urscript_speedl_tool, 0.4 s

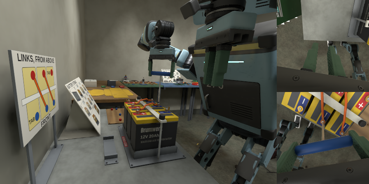R 110 30 639, 0 100 0, -87 0 49, 99. L 169 20 292, 0 100 1, -11 -1 99, 20. Base. Camera 352, 1 19 98, 100 -5 0

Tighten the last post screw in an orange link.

speedl(in_tool([-0.010, 0.010, -0.057, -0.01, 0.01, -1.91]), a=5) # right
rq_move(48) # right
speedl(in_tool([0.000, 0.000, 0.000, 0.00, 0.00, 0.00]), a=5) # left
rq_move(209) # left
set_base([0.000, 0.000, 0.000])
